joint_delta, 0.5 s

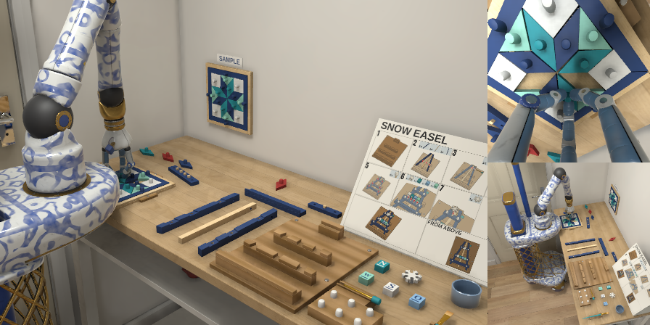R joints -13 32 20 134 -41 18 -35, 348 163 30, 4 -1 -100, -23 97 -1, 8, tips 0 -12 146, 10 5 146, -11 6 146. Torso joints 549. Base. Camera -521 -1190 696, 67 64 -37, 69 -72 0

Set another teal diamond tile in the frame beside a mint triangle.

R504497504500502504497512t500493500i507504500m493504500 B500500500
